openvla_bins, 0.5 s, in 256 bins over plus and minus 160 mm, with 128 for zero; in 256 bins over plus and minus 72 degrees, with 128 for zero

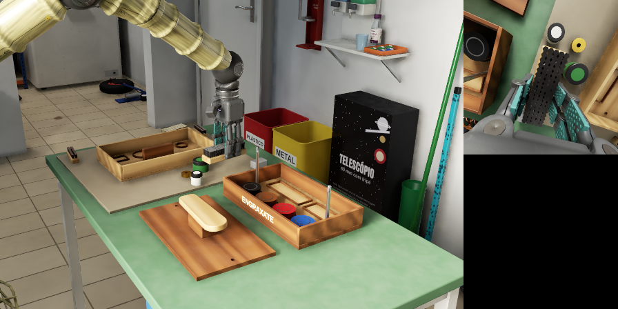R -13 -17 1511, 0 93 36, -61 -29 74, 39. Camera 633, 0 -93 -37

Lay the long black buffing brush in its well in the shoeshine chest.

161 80 80 129 75 108 67
